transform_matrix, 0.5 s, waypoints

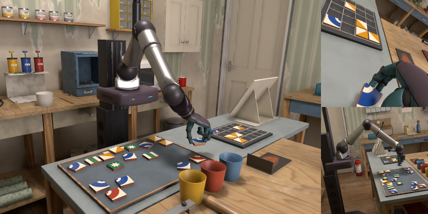R 616 -46 922, -4 8 -100, 45 89 5, 43, tips 15 18 124, 23 75 125, 6 75 125, -10 42 56, -22 42 51. Base. Camera 1239 -850 1311, -71 66 -24, 68 73 3
matrix: -0.895 0.446 -0.035 0.616 0.442 0.894 0.077 -0.046 0.066 0.053 -0.996 0.922; gripper: 0.043; thumb: 0.015 0.018 0.124; index: 0.023 0.075 0.125; middle: 0.006 0.075 0.125; ring: -0.010 0.042 0.056; little: -0.022 0.042 0.051
base: 0.000 0.000 0.000

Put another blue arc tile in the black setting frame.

matrix: -0.988 0.088 -0.127 0.584 0.073 0.991 0.116 0.148 0.136 0.105 -0.985 0.920; gripper: 0.028; thumb: 0.016 0.029 0.122; index: 0.023 0.070 0.124; middle: 0.006 0.070 0.124; ring: -0.011 0.042 0.057
